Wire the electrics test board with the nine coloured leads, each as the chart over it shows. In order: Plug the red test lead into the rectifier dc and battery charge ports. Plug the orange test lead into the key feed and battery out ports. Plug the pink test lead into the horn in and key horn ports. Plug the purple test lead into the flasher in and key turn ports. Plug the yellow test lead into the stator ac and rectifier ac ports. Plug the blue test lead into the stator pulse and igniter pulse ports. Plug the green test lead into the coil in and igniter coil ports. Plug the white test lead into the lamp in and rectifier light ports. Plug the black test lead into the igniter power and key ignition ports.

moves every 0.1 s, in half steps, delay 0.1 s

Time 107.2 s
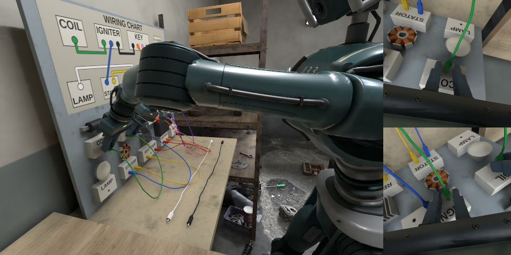C519 R435560427435575486472459413022e542518460 L426562395446582519469502405022e492503321

R536476518500506498500 L526478490500490500500
R553476533503514496500 L539480486500482500500
R567490552503524492500 L541496483500474500500e507474495
R574506565506530491503 L540514480500468500500
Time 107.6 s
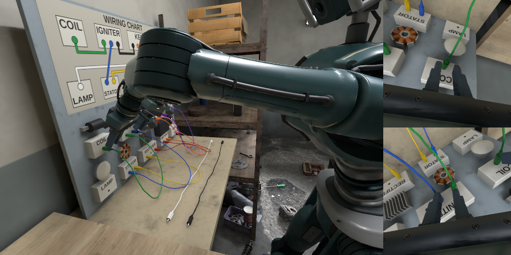C519 R444555432436576491465461415022e546514467 L432558393444582515478502402022e493500318

R575516573506534489500 L538524480498466498500
R573520573506536489500 L537526482498464498503
R573520573506536489500 L537526482500464500500
R573524573506534489500 L539526482500464500500
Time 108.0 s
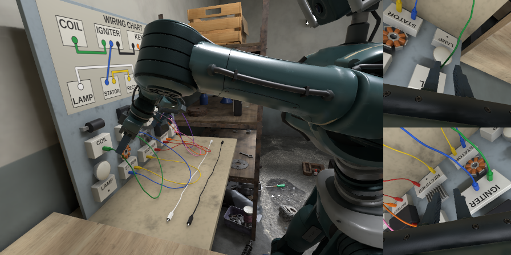C519 R460559447442581510442467425025e556510478 L440562389443582500503502400025e494497320

R571526575506536491500e541488533 L537528482498464500500
R567528574506536491500e538490529 L537528484498464498500
R567532574506536489500e534502526 L535530482500464498500
R565536574506536489500e533506524 L535530484500464500500
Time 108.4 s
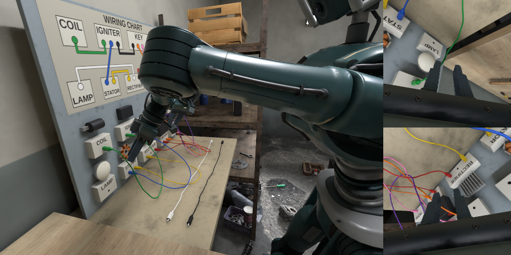C519 R475564463452584527423474442025e564508485 L448568385445582484530502405025e494499324

R561540575506534489500e527510521 L535530484500464500500e502508525
R559542575506534489500 L537532484498466500500
R559544575506536491500 L535532482498466500500
R559542573506536491500 L535534484500464498500
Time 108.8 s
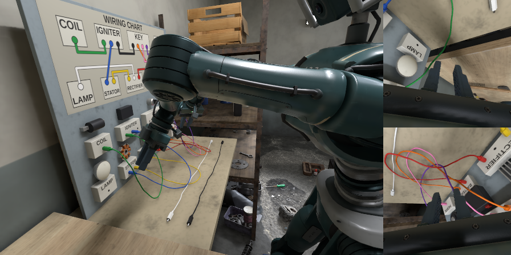C519 R488573478467585540409482463025e571511490 L456575381451582470553501415025e494501329

R559540573506536491500 L533532483500464498500
R561538575506536491500 L535534484500464500500
R561538575506536491500 L535534484500464500500
R561536573506536491500 L535534484498464500500e500522514
